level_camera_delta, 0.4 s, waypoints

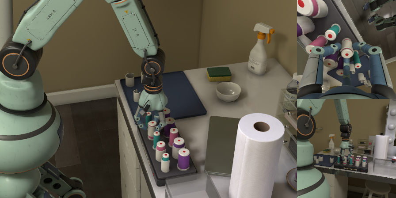R 13 1014 1254, 0 100 -1, -63 0 78, 34, tips 0 -24 147, 22 13 146, -21 12 147. Base. Camera 1101, 0 58 81, 100 0 0

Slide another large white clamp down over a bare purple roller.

R501447548500501500519t500490500i507504501m491505500 B500500500
